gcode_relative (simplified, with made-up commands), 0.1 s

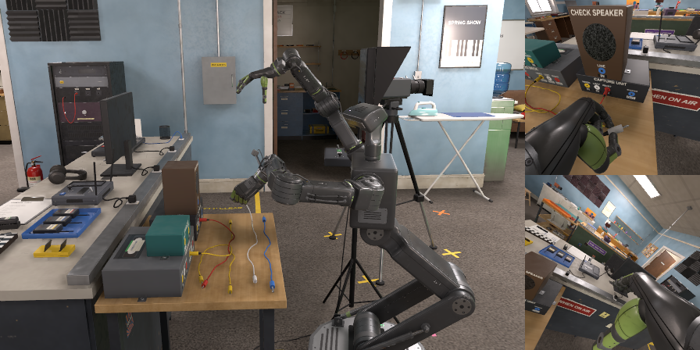R 519 -67 1343, 34 0 -94, 94 0 34, 96, tips 15 -12 123, 21 106 124, 4 106 125, -13 107 122, -28 104 102. L 541 86 932, 33 -45 -83, -70 -71 11, 1, tips 18 -35 106, 18 -57 108, 6 -45 62, -10 -43 55, -22 -42 51. Base. Camera 111 1772 1516, 19 -95 -26, -98 -19 -1

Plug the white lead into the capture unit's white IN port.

T2 G91 G1 X3.9 Y11.8 Z3.4 A-0.5 B0.5 C4.2 S0.0
